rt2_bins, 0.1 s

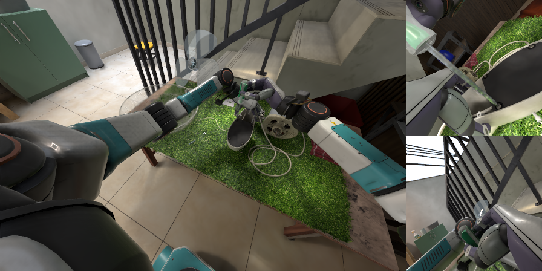R 622 159 273, -32 93 -19, 89 37 27, 17, tips 15 30 122, 21 63 123, 4 62 123, -12 59 119, -27 59 108. L 697 131 93, 20 -15 -97, -14 97 -18, 71, tips 15 -6 122, 21 -96 121, 4 -89 123, -12 -87 120, -28 -88 105. Camera 175 42 543, 53 35 -77, 55 -84 0

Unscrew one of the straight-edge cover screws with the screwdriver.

0 128 127 128 131 128 114 250 128 128 128 128 128 128 128 128 128 128 128 128 128 128 128 128 128 128 128 128 128 101 128 128 128 128 128 128 128 128 128 128 128 128 128 128 128
